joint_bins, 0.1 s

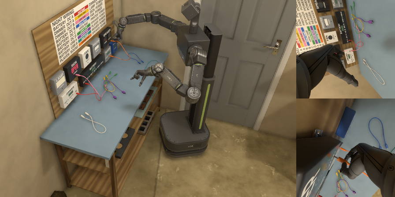R joints 93 64 -97 70 105 -62 138, 627 -423 989, 69 56 -46, -28 -38 -88, 0, tips 15 29 90, 16 47 92, 6 38 53, -9 36 47, -18 35 43. L joints 26 58 -27 134 29 -63 -23, 520 239 1011, 71 41 -57, -50 87 0, 61, tips 13 11 103, 13 -89 104, 5 -37 62, -9 -33 56, -18 -33 51. Torso joints 712. Base. Camera 739 1745 2120, -16 -75 -64, -98 18 3

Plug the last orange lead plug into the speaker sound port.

127 126 128 124 129 128 126 0 128 128 128 128 128 128 128 128 128 128 128 128 128 128 128 128 128 128 128 128 128 128 192 128 128 128 128 128 128 128 128 128 128 128 128 128 128 128 128 128 128 128
